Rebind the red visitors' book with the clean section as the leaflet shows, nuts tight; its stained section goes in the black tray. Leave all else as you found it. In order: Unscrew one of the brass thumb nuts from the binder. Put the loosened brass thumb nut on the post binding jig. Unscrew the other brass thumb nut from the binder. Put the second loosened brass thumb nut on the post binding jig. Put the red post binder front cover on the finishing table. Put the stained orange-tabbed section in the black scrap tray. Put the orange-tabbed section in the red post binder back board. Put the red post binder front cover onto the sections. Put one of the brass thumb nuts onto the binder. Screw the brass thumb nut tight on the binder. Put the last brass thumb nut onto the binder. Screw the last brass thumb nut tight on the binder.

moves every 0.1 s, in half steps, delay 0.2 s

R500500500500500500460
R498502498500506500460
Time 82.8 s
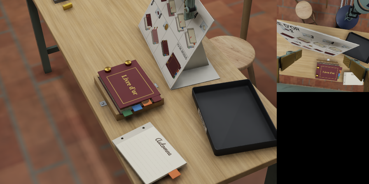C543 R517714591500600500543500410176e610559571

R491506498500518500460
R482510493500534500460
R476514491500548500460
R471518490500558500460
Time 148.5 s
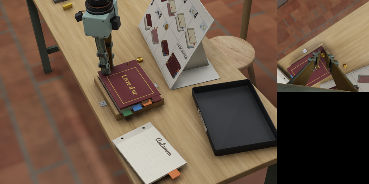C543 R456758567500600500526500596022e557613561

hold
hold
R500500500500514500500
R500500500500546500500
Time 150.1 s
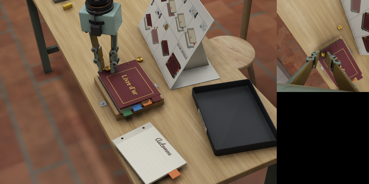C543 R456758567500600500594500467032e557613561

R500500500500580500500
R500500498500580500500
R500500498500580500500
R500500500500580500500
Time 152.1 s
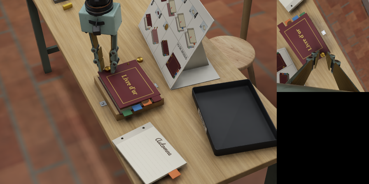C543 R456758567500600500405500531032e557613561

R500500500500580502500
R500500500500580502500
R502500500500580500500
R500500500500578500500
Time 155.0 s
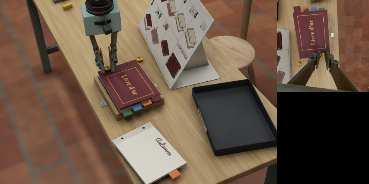C543 R456758567500600500402500478022e557612561

R500500500500418500500
R500500500500420500500
R500500500500420500500
R500500500500420500500
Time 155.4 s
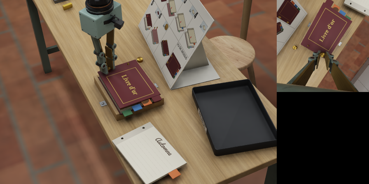C543 R456758567500600500440500420022e557612561

R500500500500420500500
R500500500500418500500
R500500500500418500500
R500500500500420500500
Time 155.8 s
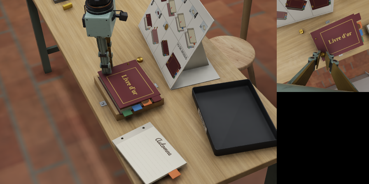C543 R456758567500600500498500400022e557613561

R500500500500420500500
R500500500500420500500
R500500500500420500500
R500500500500420500500
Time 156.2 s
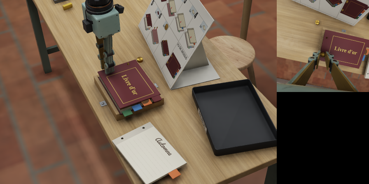C543 R456758567500600500550500414022e557613561

R500500500500420500500
R500500500500418500500
R500500500500418500500
R500500500500420500500
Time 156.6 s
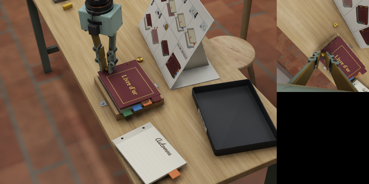C543 R456758567500600500594500466022e557613561

R500500500500420500500
R500500500500420500500
R500500500500420500500
R500500500500420500500
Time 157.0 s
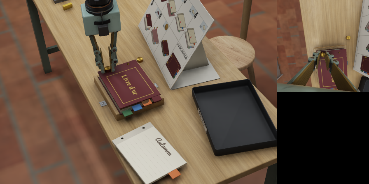C543 R456758567500600500598500520022e557613561

R500500500500418500500
R500500500500418500500
R500500500500420500500
R500500500500432500500
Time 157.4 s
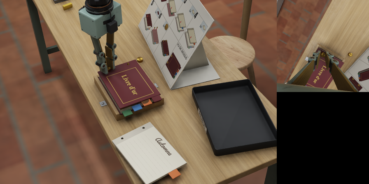C543 R456758567500600500568500574022e557613561

R500500500500464500500
hold
hold
R500500500500500500510
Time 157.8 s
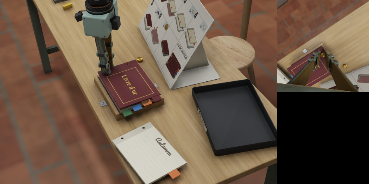C543 R456758567500600500526500596022e557613561

hold
hold
hold
R500500500500502500500
R500500500500528500500
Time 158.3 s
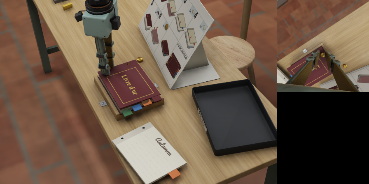C543 R456758567500600500526500596031e557613561

R500500500500562500500
R500500500500578500500
R500500500500582500500
R500500500500582500500
